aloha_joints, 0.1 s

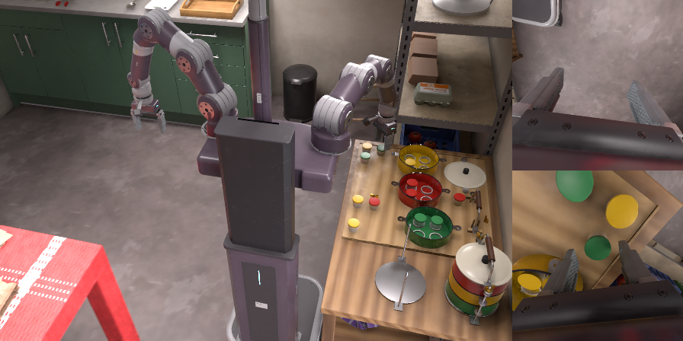R joints 20 73 19 56 0 31 29, 511 -350 71, 0 0 -100, 76 65 0, 60. L joints 72 27 23 106 0 24 -72, 173 529 266, 0 0 -100, 0 100 0, 94. Torso joints 883. Base. Camera -1183 -337 1396, 71 23 -67, 27 -96 -5
[1.251, 0.467, 0.405, 1.848, 0.000, 0.422, -1.251, 1.00, 0.346, 1.280, 0.339, 0.984, 0.000, 0.533, 0.514, 0.64, 0.883, 0.000, 0.000, 0.000]

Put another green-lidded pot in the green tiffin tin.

[1.251, 0.468, 0.405, 1.848, 0.000, 0.422, -1.251, 1.00, 0.345, 1.367, 0.319, 0.916, 0.000, 0.531, 0.513, 0.64, 0.883, 0.000, 0.000, 0.000]
